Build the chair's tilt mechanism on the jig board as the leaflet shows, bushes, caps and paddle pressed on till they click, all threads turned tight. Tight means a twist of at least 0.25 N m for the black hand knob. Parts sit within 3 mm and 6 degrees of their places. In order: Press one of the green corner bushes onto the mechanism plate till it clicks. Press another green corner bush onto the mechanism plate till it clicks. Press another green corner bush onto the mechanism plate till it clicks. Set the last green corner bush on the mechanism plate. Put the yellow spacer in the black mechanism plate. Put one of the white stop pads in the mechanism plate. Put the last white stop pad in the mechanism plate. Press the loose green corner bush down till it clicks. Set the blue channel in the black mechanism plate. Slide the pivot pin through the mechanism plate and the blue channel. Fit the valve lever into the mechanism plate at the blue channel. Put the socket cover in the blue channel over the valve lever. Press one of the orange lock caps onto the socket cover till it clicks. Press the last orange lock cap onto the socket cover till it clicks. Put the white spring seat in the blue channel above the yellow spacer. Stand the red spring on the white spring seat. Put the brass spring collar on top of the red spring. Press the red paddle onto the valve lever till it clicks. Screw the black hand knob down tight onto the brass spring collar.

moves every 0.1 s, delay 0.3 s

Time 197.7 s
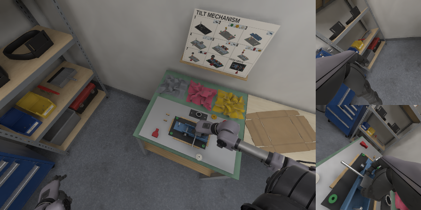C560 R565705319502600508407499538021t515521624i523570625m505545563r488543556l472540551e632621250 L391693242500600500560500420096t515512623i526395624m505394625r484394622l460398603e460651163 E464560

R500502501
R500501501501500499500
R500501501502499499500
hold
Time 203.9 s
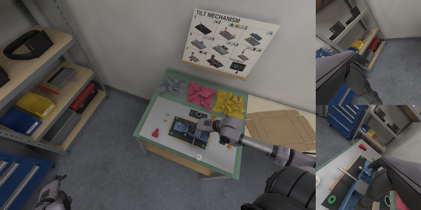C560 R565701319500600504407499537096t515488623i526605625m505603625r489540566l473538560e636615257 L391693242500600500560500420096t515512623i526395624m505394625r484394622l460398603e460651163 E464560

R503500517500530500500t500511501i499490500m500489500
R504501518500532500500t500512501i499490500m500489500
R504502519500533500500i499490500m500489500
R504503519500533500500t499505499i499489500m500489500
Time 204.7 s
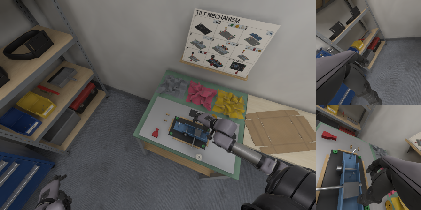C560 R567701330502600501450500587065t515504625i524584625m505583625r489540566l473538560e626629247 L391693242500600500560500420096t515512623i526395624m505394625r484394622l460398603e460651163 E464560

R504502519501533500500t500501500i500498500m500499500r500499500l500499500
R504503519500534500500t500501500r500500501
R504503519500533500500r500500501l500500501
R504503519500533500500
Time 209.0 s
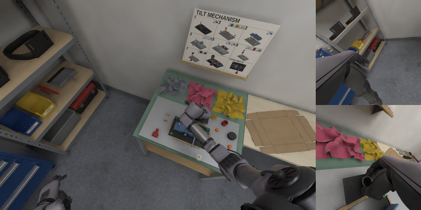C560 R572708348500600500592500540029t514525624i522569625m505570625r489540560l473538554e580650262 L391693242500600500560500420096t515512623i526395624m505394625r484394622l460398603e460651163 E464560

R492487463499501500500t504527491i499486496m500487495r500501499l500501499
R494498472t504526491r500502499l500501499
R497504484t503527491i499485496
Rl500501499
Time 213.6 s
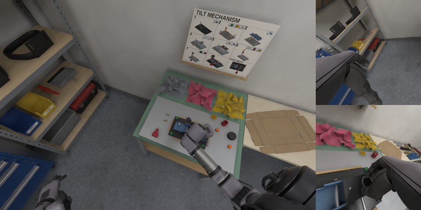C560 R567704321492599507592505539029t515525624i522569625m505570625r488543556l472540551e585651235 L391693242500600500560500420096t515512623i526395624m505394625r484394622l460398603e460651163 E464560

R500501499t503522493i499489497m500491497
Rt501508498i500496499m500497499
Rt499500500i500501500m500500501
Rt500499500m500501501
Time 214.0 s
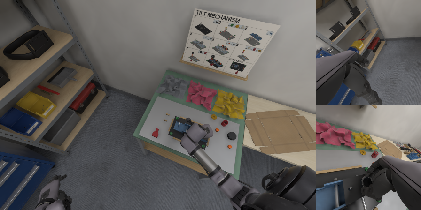C560 R567705321492599507592504539029t515525624i522569625m505569624r488543556l472540551e585651235 L391693242500600500560500420096t515512623i526395624m505394625r484394622l460398603e460651163 E464560

Ri500501500m500501500
Rt500500499i500501500m500502500
Rt500498500i500503500m500504500
Rt500493500i501507500m500508501r500499503l500499502
Rt500493500i501508500m500511501r500499505l500499504
Rt500496500i500505500m500511501r500499505l500499504
Ri500501500m500510501r500499506l500499505
R500501500i500499500m500508502r500499505l500499504
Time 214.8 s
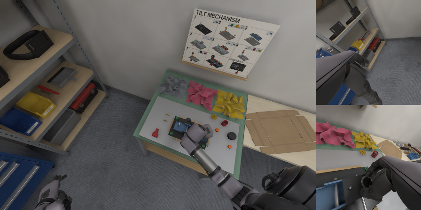C560 R567705321492599507592505539038t515520624i523574625m505572624r488543556l472540551e585651234 L391693242500600500560500420096t515512623i526395624m505394625r484394622l460398603e460651163 E464560

Rr500499504l500499504
Ri500499500
Rm500504502r500499501
hold
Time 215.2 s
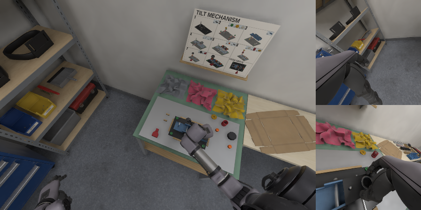C560 R567705321492599507592504539048t515516624i523578625m505581624r489541564l473538557e585651234 L391693242500600500560500420096t515512623i526395624m505394625r484394622l460398603e460651163 E464560

hold
R500493500m500503502
R500483500
R500476500m500497500
R500477500m500495499
R500486500m500494499
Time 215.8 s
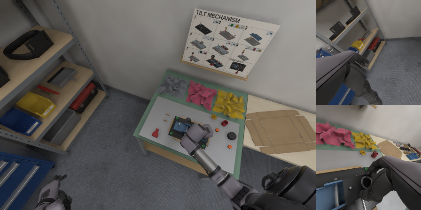C560 R567704321492599507592504539049t515516624i523577625m505583626r489540566l473538559e585651234 L391693242500600500560500420096t515512623i526395624m505394625r484394622l460398603e460651163 E464560

Rm500496499
hold
hold
B496499500
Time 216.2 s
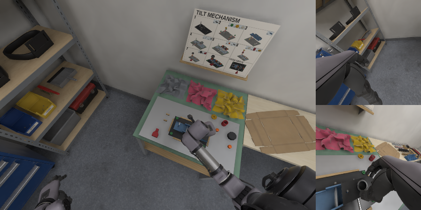C560 R567695321492599507592505539047t515516624i523577625m505579626r489540566l473538559e587651235 L391693242500600500560500420096t515512623i526395624m505394625r484394622l460398603e460651163 E464560

B484496500
B469493500
B457491500
B449489500
R501500499 B450489499
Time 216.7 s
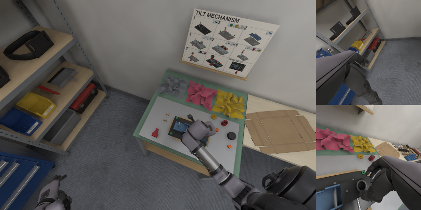C560 R567695320492599508592505539046t515516624i523577625m505577625r489540566l473538559e588651234 L391693242500600500560500420096t515512623i526395624m505394625r484394622l460398603e462651162 E464560

B456491499
B469493500
B486497500
hold
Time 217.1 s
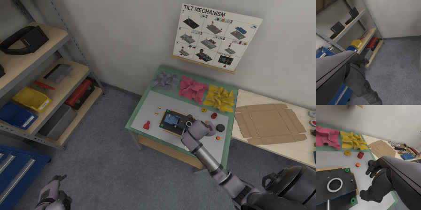C560 R564697316492599507593505536046t515516624i523577625m505577625r489540566l473538559e581653230 L386695241500600500558500418096t515512623i526395624m505394625r484394622l460398603e453653161 E464560

hold
hold
hold
hold
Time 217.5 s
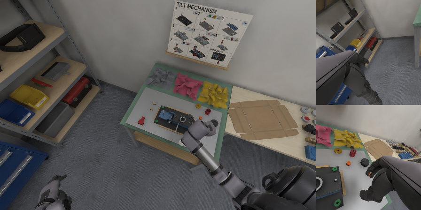C560 R565695321492599508593505537046t515516624i523577625m505577625r489540566l473538559e583651235 L388694245500600500558500419096t515512623i526395624m505394625r484394622l460398603e456651165 E464560

hold
R503502507500488499500t500502500i500497500m500497500
R506503515499476498500t500504500i500495500m500495500
R509505518499470498500t500504500i500495500m500495500
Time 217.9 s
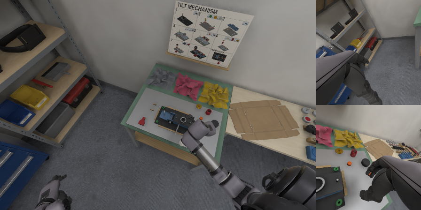C560 R566695321492599507593505537046t515516624i523577625m505577625r489540566l473538559e584651235 L388694245500600500558500419096t515512623i526395624m505394625r484394622l460398603e456651165 E464560

R508507519500469498500t500504500i500496500
R508509517501469498500t500504500m500498500
R508509518501468498500t501516497i499492499m500492498r500501498l500500498
R508509518501469498500t500501500i500499500m500499500r500500501l500499500
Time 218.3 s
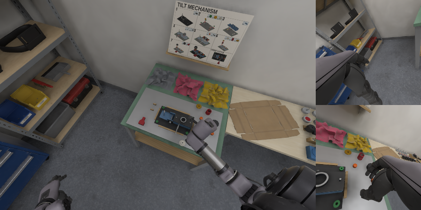C560 R568697326493600504578503562039t515519624i523573625m505573625r489540566l473538559e592649236 L388694245500600500558500419096t515512623i526395624m505394625r484394622l460398603e456651165 E464560

R508509518501469498500i500501500m500501500r500500501
R507509517501469498500m500504501
R508509517502470499500i500502500l500500501
R508509518502469499500t500499500
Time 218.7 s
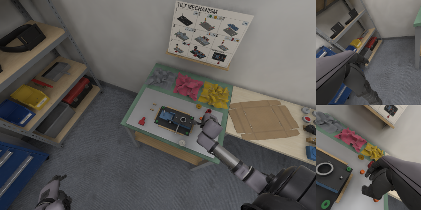C560 R571701333495600502542501591023t516529623i522567625m505567624r489540565l473538558e606642240 L388694245500600500558500419096t515512623i526395624m505394625r484394622l460398603e456651165 E464560

R508509518502469499500
R508510518502469499500
R508509517502471499500
R506507514502477499500
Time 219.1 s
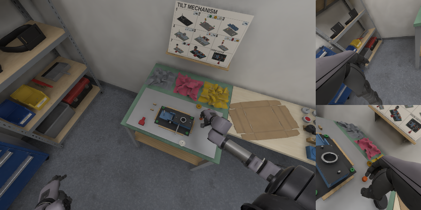C560 R574705341497600502497498600034t515522624i523571625m505571625r489540566l473537559e617634248 L388694245500600500558500419096t515512623i526395624m505394625r484394622l460398603e456651165 E464560

R504506510502484500500
R503507507501487500500
R503507506501488500500
R502503504500492500500
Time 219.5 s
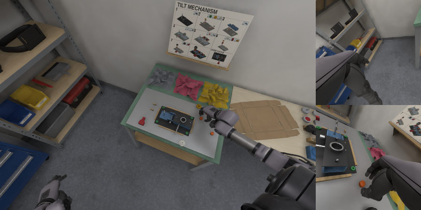C560 R577708348498600503456496590034t515522624i523571625m505571625r489540566l473537560e621629257 L388694245500600500558500419096t515512623i526395624m505394625r484394622l460398603e456651165 E464560

hold
hold
hold
hold
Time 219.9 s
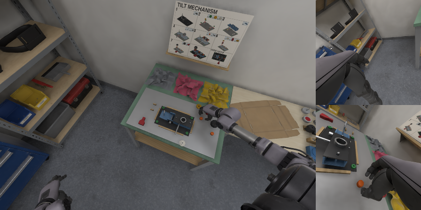C560 R579711351497600504442495581034t515522624i523571625m505571625r489540566l473537560e621628262 L388694245500600500558500419096t515512623i526395624m505394625r484394622l460398603e456651165 E464560

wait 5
R499500501
hold
R500500500
hold
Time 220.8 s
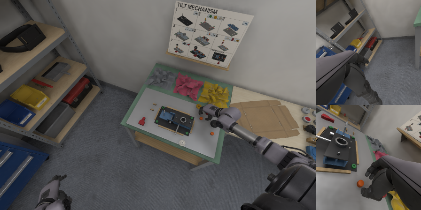C560 R579711351497600504442495581034t515522624i523571625m505571625r489540566l473537560e622628262 L388694245500600500558500419096t515512623i526395624m505394625r484394622l460398603e456651165 E464560

R500501500
R496508500
R492515499
R493516499
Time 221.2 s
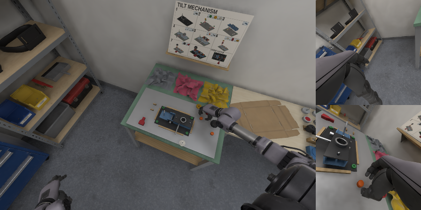C560 R578711351497600504442495581034t515522624i523571625m505571625r489540566l473537560e621628262 L388694245500600500558500419096t515512623i526395624m505394625r484394622l460398603e456651165 E464560

R496513500501500500500
R499508501
hold
hold
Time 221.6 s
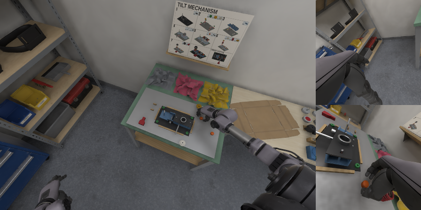C560 R576717351497600504442495581034t515522624i523571625m505571625r489540566l473537560e617632261 L388694245500600500558500419096t515512623i526395624m505394625r484394622l460398603e456651165 E464560

Rt500501500i500499500m500498500
Rt500505500i500495500m500495500
Rt500508500i499492500m500491500
Rt500511500i499490500m500495500
R500500500t500504500i500495500m500495500
Rt500503500i500496500m500496500
